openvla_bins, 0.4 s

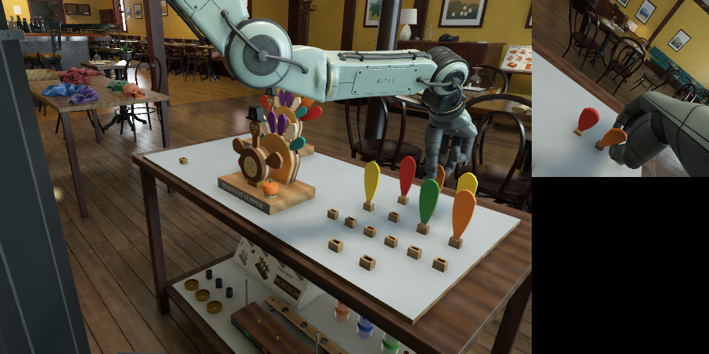R 392 -13 827, -2 93 38, 75 -23 61, 24, tips 20 35 149, 31 78 150, 8 78 150, -13 48 80. Base. Camera 420, 1 -93 -38

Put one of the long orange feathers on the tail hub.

128 134 130 128 128 128 55 128 128 128 128 128 128 128 128 128 128 128 128 128 128 128
